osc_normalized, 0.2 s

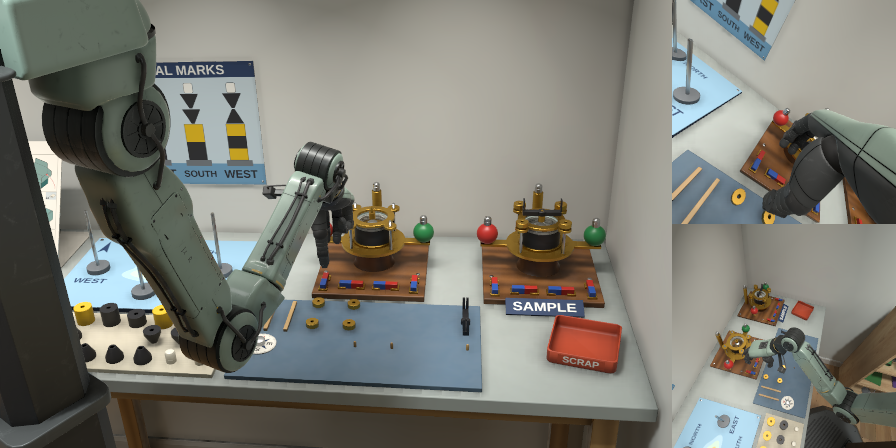R 597 136 129, 0 0 -100, 85 52 0, 75, tips 19 9 149, 31 104 150, 9 103 150, -13 49 79. Base. Camera -397 -781 878, 66 59 -46, 64 -76 -6

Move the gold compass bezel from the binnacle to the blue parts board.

[0.109, 0.010, 0.146, 0.000, 0.000, 0.000, -0.64, -0.001, -0.046, 0.000, 0.000, 0.045, 0.000, 0.000, 0.044, 0.001, 0.000, 0.000, 0.006, 0.000, 0.000, 0.000]
